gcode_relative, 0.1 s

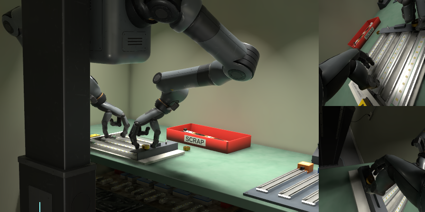R 317 59 920, 1 0 -100, -65 76 -1, 42, tips 16 18 123, 26 76 125, 6 76 125, -13 40 67. L 375 275 913, 0 -1 -100, -86 50 -1, 48, tips 17 -15 123, 26 -79 125, 6 -79 124, -13 -40 67. Base. Camera -890 -1034 1331, 75 64 -16, 65 -76 2

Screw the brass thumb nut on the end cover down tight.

T1 G91 G1 X0.0 Y0.0 Z0.0 A0.0 B0.0 C0.0 S36.2
T1 M100 (thumb) 0.1 4.1 0.2
T1 M100 (index) 0.1 -5.2 0.0
T1 M100 (middle) 0.0 -6.5 -0.9
T2 G91 G1 X0.0 Y0.0 Z0.0 A0.0 B0.0 C0.0 S57.4
